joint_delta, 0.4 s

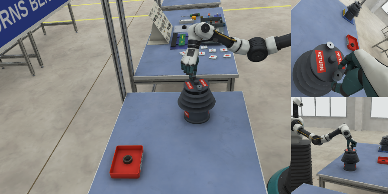R joints 59 34 63 53 -100 -47, 590 -439 227, 0 0 -100, 75 66 0, 23, tips 15 21 124, 15 73 125, 7 43 74, -10 40 66, -21 39 60. Torso joints 348. Base. Camera 1152 620 923, -22 -80 -56, -93 34 -12

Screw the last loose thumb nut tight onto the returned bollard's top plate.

R500500498498501501493t500505500i500496500m500500500l500500500 B500500500
